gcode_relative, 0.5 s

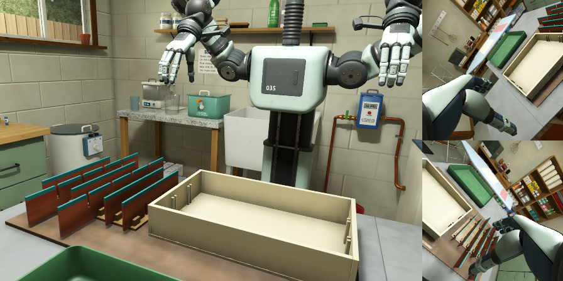R 531 -154 296, 1 -1 -100, 100 0 1, 81, tips 13 -10 103, 18 89 104, 3 90 105, -11 90 102. L 460 289 314, 1 -1 -100, -100 0 -1, 81, tips 13 10 103, 18 -89 104, 3 -89 105, -11 -90 102. Base. Camera 1166 250 334, -87 -43 -25, -45 89 3

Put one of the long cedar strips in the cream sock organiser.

T1 G91 G1 X6.0 Y-5.8 Z-3.8 A0.2 B0.3 C0.0 S80.6
T2 G91 G1 X6.1 Y-5.8 Z-1.0 A0.1 B0.3 C0.0 S80.6
M100 (base) 78.7 -11.5 14.2
